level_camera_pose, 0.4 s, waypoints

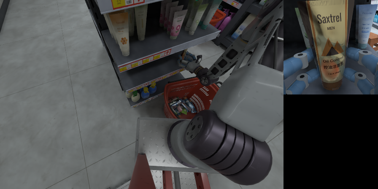R 312 522 572, -43 14 89, 90 2 43, 45, tips 18 -30 146, 18 31 146, -18 28 146, -18 -27 145. Base. Camera 1104, 0 90 44, 100 0 0
R578630393457514589590502543045t500500500i500500500m500500500r500500500 B500500500

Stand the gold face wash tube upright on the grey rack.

R578633393458517589590501543031t500514496i500479494m500483495r500515495
